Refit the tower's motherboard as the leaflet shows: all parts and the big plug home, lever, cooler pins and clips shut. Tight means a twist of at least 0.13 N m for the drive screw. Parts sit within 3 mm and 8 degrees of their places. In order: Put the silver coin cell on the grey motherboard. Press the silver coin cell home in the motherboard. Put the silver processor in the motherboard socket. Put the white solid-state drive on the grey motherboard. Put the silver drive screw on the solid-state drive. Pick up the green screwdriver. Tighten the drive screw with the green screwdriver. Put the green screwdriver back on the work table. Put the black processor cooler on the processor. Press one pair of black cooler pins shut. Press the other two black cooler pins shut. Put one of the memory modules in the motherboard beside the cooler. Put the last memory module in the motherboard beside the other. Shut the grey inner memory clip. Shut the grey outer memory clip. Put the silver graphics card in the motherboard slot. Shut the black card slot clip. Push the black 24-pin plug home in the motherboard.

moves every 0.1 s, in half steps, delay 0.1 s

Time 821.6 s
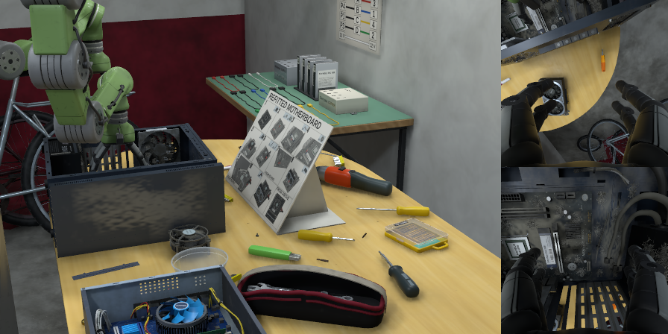C520 R408669714496600499404496473126t518426647i518574647m482574647r482426647e402610637 L388630758500600500400500506093t518554647i518446647m482446646r482554647e341586701

R500498498
hold
hold
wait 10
R522464498500498498500t500506500i500494500m500495500r500506500 L523464524
R546428498t500511500i500489500m500489500r500512500 L546428553
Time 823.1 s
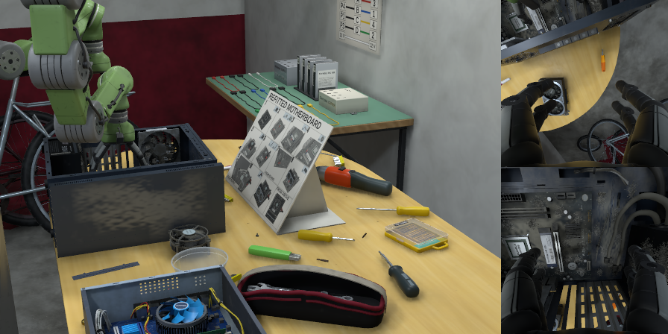C520 R408669714496600499404495473126t518426647i518574647m482574647r482426647e402610638 L388630758500600500400500506093t518554647i518446647m482446646r482554647e341586701

R564414493500498498500t500511500i500488500m500489500 L556414563
R575416485500496498500t500509499i500489499m500489499r500510499e510490508 L556414563e554422566
R580416482500494498500t500506500i500489500m500489500r500510500e512496510 L553414562e551416562
R584420479t500505500i500489500m500489500r500511500 L551414558
R588424479497496496500t500505500i500488500m500488500r500511500 L551414558
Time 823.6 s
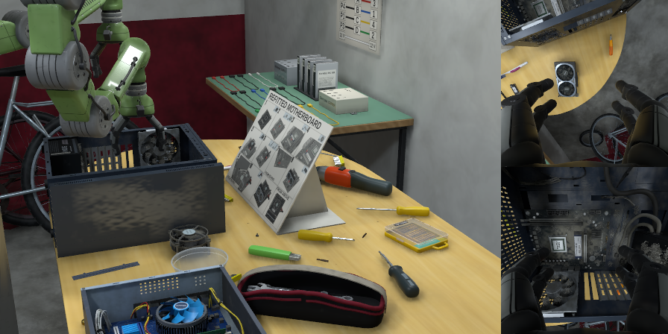C520 R425648711497600500405497470100t518441647i518557647m482557647r482442647e406607640 L403609775499600499400499506093t518554647i518446647m482446646r482554647e355567718

R592432478497494496500t500507500i500488500m500489500r500511500 L551412560
R596438479498494498500t500508500i500488500m500489500r500511500 L551412562
R602446480500496498500t500508500i500488500m500488500r500511500 L549420558
R606454481500496498500t500508500i500495500m500495500r500510500 L530450533
R609460483500496498500t500509500i500495500m500495500r500505500 L510482508
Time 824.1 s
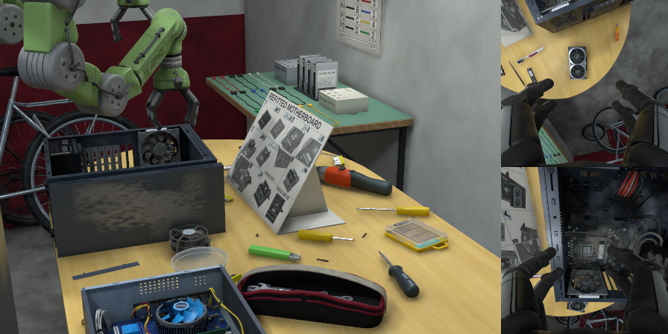C520 R448631707498600500406498466076t518450647i518542647m482542647r482457647e415595644 L415588790499600499400499506093t518554647i518446647m482446646r482554647e370545735

R606462481500496498500t500509500m500497500r500504500
R606462481500496498500t500499500i500499500m500498500r500502500
R607464483500496498500t500503500i500492499m500492499r500508499
R609464485502496498500i500499500m500499500r500501500
R609464485501496496500t500505500
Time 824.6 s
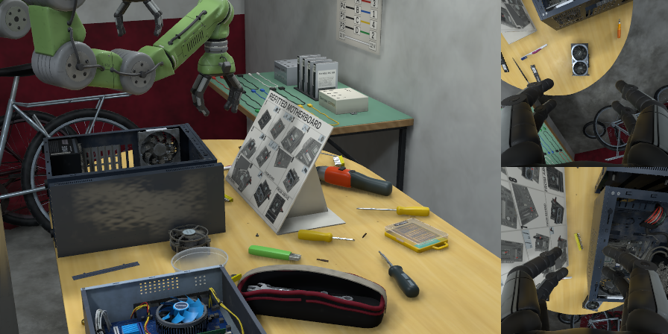C520 R481620702498600499408498462060t518459647i518535647m482535647r482466647e431583650 L418584793500600500400500506093t518554647i518446647m482446646r482554647e370543736

R609464483501496496500t500501500i500501500m500501500r500499500
R609464483501496496500t500503500i500502500m500501500r500498500
R607462483501496496500i500501500m500501500
R607462483501496496500
R599466487501496496500
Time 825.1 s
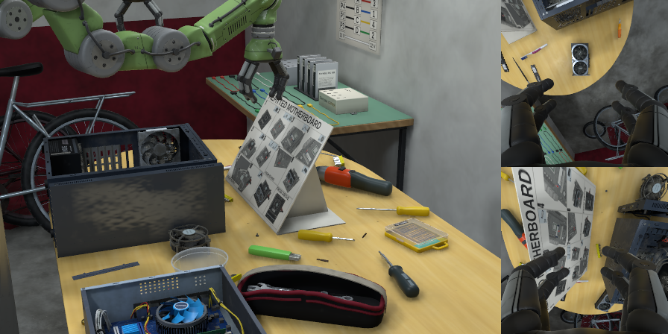C520 R508612698499600499409499459055t518464647i518534646m482534647r482466647e452571655 L418584793500600500400500506093t518554647i518446647m482446646r482554647e370543736

R559478492
R518490497
hold
hold
hold
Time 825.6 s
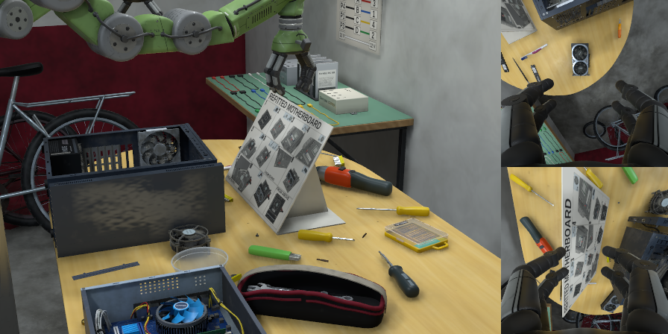C520 R526607696500600500410500457054t518465647i518535647m482535647r482465647e461563656 L418584793500600500400500506093t518554647i518446647m482446646r482554647e370543736

R496498499500500500500
R498498498 L498500498
L496500499
hold
hold
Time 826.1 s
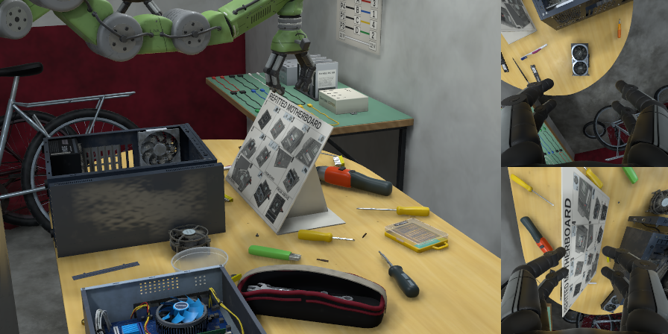C520 R526606696500600500410500457054t518465647i518535647m482535647r482465647e461563656 L418584793500600500400500506093t518554647i518446647m482446646r482554647e370543736

hold
B500498499
B499491495
B498481490
B498471485
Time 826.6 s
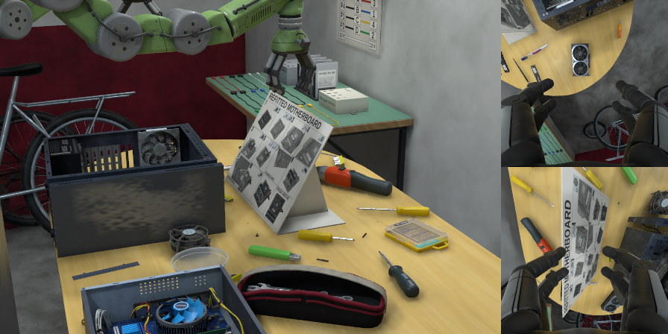C520 R526606694501600499410500457054t518465647i518535647m482535647r482465647e463563654 L419584792500600500400500507093t518554647i518446647m482446646r482554647e372543735

B497463480
B495456476
B495450473
B495445471
L494498499 B494443469
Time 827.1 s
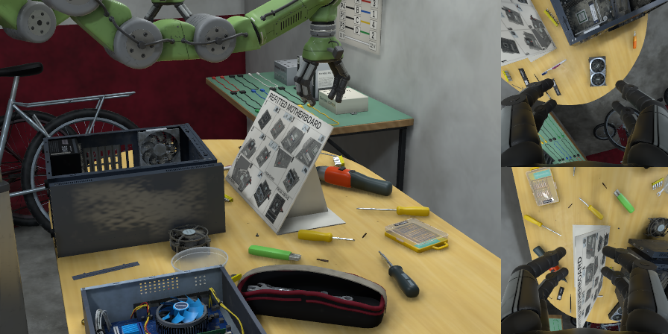C520 R545607664500600500407500465054t518465647i518535647m482535647r482465647e478563629 L447584770500600500401500515093t518554647i518446647m482446646r482554647e394543717

B493443469
B494444469
B495446471
B495451473
B495457477
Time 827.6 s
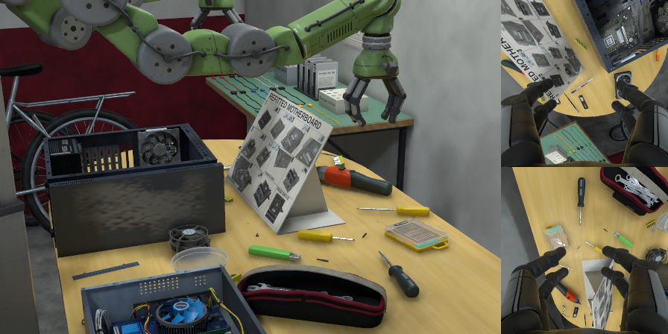C520 R568606617500600500403500476054t518465647i518535647m482535647r482465647e497563591 L482584734500600500403500526093t518554647i518446647m482446646r482554647e424543688

B496465481
B498474486
B499483491
B500492496
hold
